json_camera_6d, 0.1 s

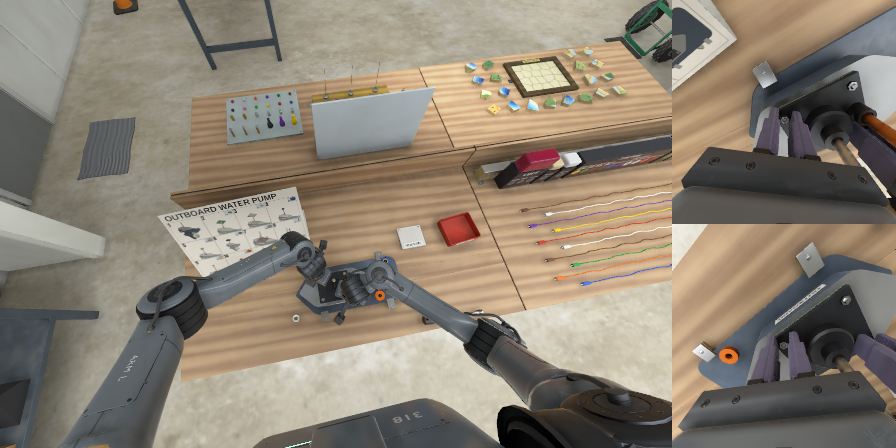R 44 249 854, -4 35 94, -96 -29 6, 17. L -61 194 876, 4 39 92, 88 42 -22, 17. Base. Head -12 69. Camera 966, 0 -36 -93
{"right": {"position": [0.044, 0.249, 0.854], "rotation": [-0.293, 0.892, -0.344, -0.955, -0.290, 0.062], "gripper": 0.017}, "left": {"position": [-0.061, 0.194, 0.876], "rotation": [0.470, -0.822, 0.322, 0.882, 0.419, -0.217], "gripper": 0.017}, "base": [0.000, 0.000, 0.000], "head": [-0.202, 1.200]}

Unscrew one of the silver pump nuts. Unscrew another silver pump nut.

{"right": {"position": [0.045, 0.248, 0.854], "rotation": [-0.485, 0.815, -0.317, -0.873, -0.472, 0.124], "gripper": 0.007}, "left": {"position": [-0.060, 0.193, 0.875], "rotation": [0.650, -0.712, 0.266, 0.759, 0.586, -0.284], "gripper": 0.007}, "base": [0.000, 0.000, 0.000], "head": [-0.201, 1.200]}
